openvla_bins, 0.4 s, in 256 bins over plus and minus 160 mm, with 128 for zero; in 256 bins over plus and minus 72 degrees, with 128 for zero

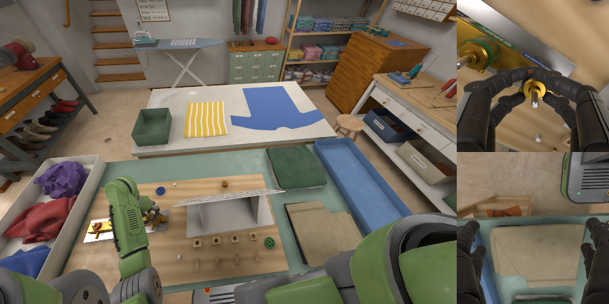R 486 396 538, 0 65 76, -99 8 -7, 126, tips 18 -74 147, 18 74 147, -18 74 147, -18 -74 147. L -361 290 755, 0 65 76, 77 -49 41, 5, tips 20 7 143, 18 -14 145, -18 -17 146, -18 21 147. Base. Camera 853, 0 -65 -76

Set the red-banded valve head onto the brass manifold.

128 128 128 128 128 128 255 128 128 128 128 128 128 128 128 128 128 128 128 128 128 128 128 128 128 70 127 134 128 128 127 128 128 127 129 128 130 128 128 128 128
